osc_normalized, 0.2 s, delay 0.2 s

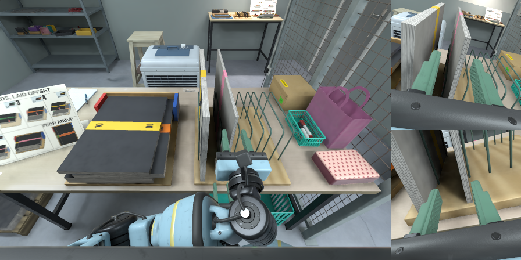R 415 -102 63, 100 1 0, 1 -100 -1, 40. L 414 -103 353, 100 0 0, 0 -100 0, 40. Base. Head 0 45. Camera 110 -1 674, 71 0 -70, 0 -100 0

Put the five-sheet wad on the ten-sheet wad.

[0.000, 0.000, 0.000, 0.000, 0.000, 0.000, 0.27, 0.000, 0.000, 0.000, 0.000, 0.000, 0.000, 0.27, 0.005, -0.020, 0.000, 0.000, 0.000]
